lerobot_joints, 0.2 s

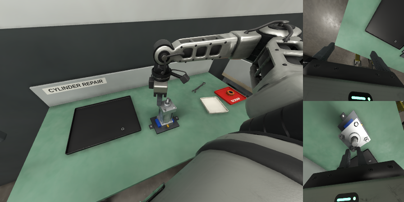R joints 106 64 -107 123 -85 84 6, 361 -251 156, 0 0 -100, -79 62 0, 20. L joints -32 133 36 112 123 -75 42, 395 257 253, 0 0 -100, 0 -100 0, 110. Torso joints 452. Base. Head -33 45. Camera 108 -44 478, 59 -39 -71, -54 -84 0
{"right_j1.pos": 106.4, "right_j2.pos": 64.4, "right_j3.pos": -107.0, "right_j4.pos": 123.4, "right_j5.pos": -85.3, "right_j6.pos": 84.4, "right_j7.pos": 5.8, "right_grip.pos": 18, "left_j1.pos": -31.6, "left_j2.pos": 133.0, "left_j3.pos": 36.3, "left_j4.pos": 111.6, "left_j5.pos": 122.6, "left_j6.pos": -74.6, "left_j7.pos": 41.9, "left_grip.pos": 100, "t1.pos": 452.0, "forward.pos": 0.0, "left.pos": 0.0, "turn_left.pos": 0.0, "pan.pos": -33.0, "tilt.pos": 44.9}

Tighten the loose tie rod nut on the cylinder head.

{"right_j1.pos": 107.4, "right_j2.pos": 64.5, "right_j3.pos": -107.7, "right_j4.pos": 123.9, "right_j5.pos": -84.9, "right_j6.pos": 84.3, "right_j7.pos": -21.9, "right_grip.pos": 18, "left_j1.pos": -31.4, "left_j2.pos": 133.0, "left_j3.pos": 36.4, "left_j4.pos": 111.5, "left_j5.pos": 122.8, "left_j6.pos": -74.9, "left_j7.pos": 41.9, "left_grip.pos": 100, "t1.pos": 449.9, "forward.pos": 0.0, "left.pos": 0.0, "turn_left.pos": 0.0, "pan.pos": -32.9, "tilt.pos": 44.9}
